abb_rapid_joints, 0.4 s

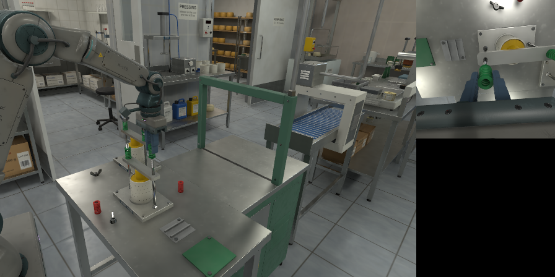R joints -17 22 1 96 0 62 9, 540 154 266, 0 0 -100, -15 99 0, 23. Torso joints 534. Base. Camera 196 -613 663, 55 73 -40, 81 -59 4
MoveAbsJ [-16.6,22.1,1.4,96.3,-0.4,61.7,9.3], vmax, fine, tool0;
g_MoveTo 22.7;
Set_torso [534.4];
Set_base [0.0,0.0,0.0];

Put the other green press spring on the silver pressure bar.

MoveAbsJ [-16.6,24.1,1.4,98.9,-0.5,56.9,9.3], vmax, fine, tool0;
g_MoveTo 0.0;
